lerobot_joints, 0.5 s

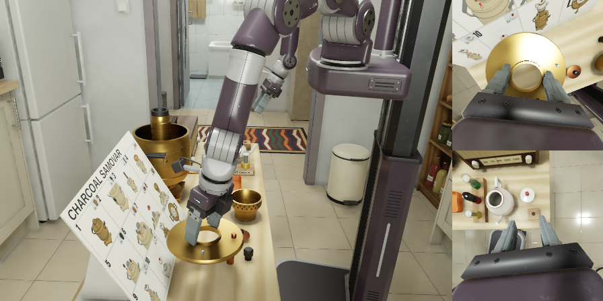R joints 31 6 96 76 126 29 3, 343 -258 185, 47 17 -87, 35 -94 0, 46. L joints 59 64 29 67 39 22 63, 332 534 123, 22 -8 -97, -37 -93 0, 70. Torso joints 854. Base. Camera 122 1208 608, 21 -90 -38, -97 -24 2
{"right_j1.pos": 31.3, "right_j2.pos": 5.9, "right_j3.pos": 96.1, "right_j4.pos": 76.2, "right_j5.pos": 126.1, "right_j6.pos": 28.7, "right_j7.pos": 2.7, "right_grip.pos": 49, "left_j1.pos": 58.7, "left_j2.pos": 64.3, "left_j3.pos": 28.7, "left_j4.pos": 67.0, "left_j5.pos": 38.7, "left_j6.pos": 21.9, "left_j7.pos": 63.1, "left_grip.pos": 74, "t1.pos": 854.2, "forward.pos": 0.0, "left.pos": 0.0, "turn_left.pos": 0.0}

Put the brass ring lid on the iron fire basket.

{"right_j1.pos": 31.3, "right_j2.pos": 5.9, "right_j3.pos": 96.1, "right_j4.pos": 76.2, "right_j5.pos": 126.1, "right_j6.pos": 28.8, "right_j7.pos": 2.7, "right_grip.pos": 49, "left_j1.pos": 45.5, "left_j2.pos": 46.5, "left_j3.pos": 32.8, "left_j4.pos": 82.2, "left_j5.pos": 45.1, "left_j6.pos": 18.4, "left_j7.pos": 68.9, "left_grip.pos": 63, "t1.pos": 854.3, "forward.pos": 0.1, "left.pos": 0.1, "turn_left.pos": 0.0}
